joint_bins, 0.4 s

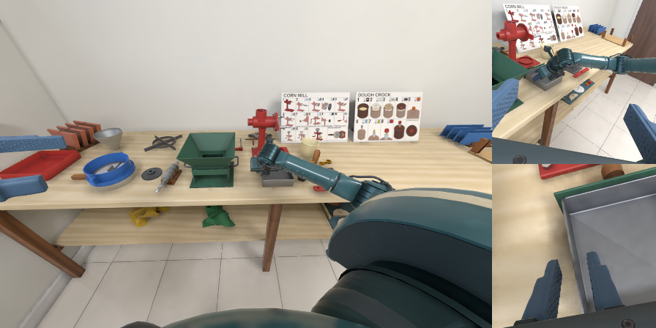R joints 33 54 -36 99 -151 78 60, 550 -410 51, 53 -31 -79, -51 -86 0, 28. L joints 48 35 -13 112 -66 77 -29, 414 94 374, 1 -98 -20, -100 -1 -1, 110. Torso joints 362. Base. Head -32 36. Camera 103 -46 506, 68 -43 -59, -53 -85 0

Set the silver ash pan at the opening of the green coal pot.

126 125 126 122 124 121 128 64 128 128 128 128 128 128 128 255 128 128 128 128 128 128
